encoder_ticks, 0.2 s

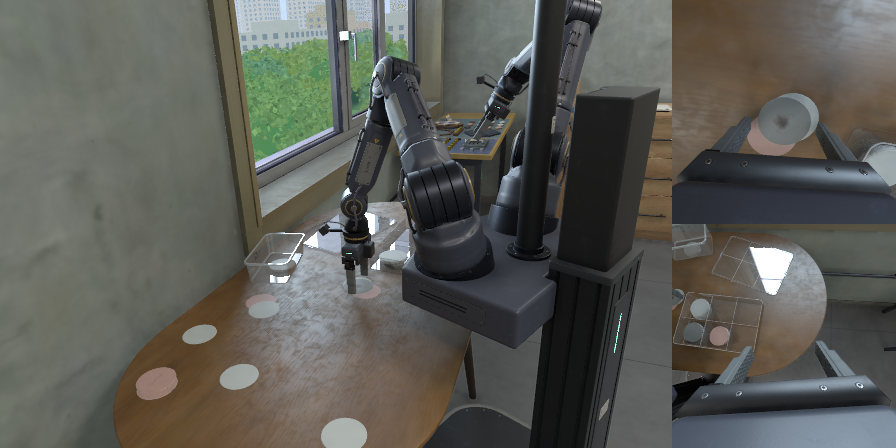R joints 71 9 28 95 14 57 -88, 398 -474 1064, 43 27 -86, 53 -84 0, 88. L joints -42 69 -40 117 65 20 -17, 378 118 772, 0 0 -100, 44 -90 0, 94. Torso joints 550. Base. Camera -460 919 1398, 70 -61 -37, -68 -73 -6
2860,2153,2364,3134,2210,2694,1052,88,1573,2830,1592,3374,2790,2279,1858,94,550,0,0,2048

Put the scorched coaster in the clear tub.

2861,2153,2363,3134,2211,2694,1051,88,1587,2839,1605,3366,2797,2268,1850,94,550,0,0,2048
